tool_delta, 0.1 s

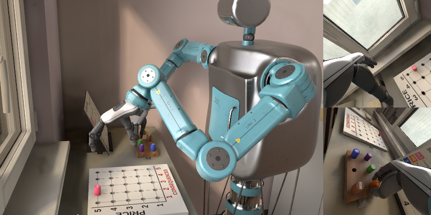R -88 597 1390, 0 100 0, -54 0 -84, 19, tips 15 30 124, 24 64 125, 6 64 125. L -122 380 829, 0 100 0, 96 0 28, 96, tips 15 12 123, 21 -106 124, 4 -106 125. Base. Camera 639, 1 30 95, 100 -4 0

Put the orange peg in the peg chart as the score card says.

R500500500500500500494t500501500i500497500m500496500
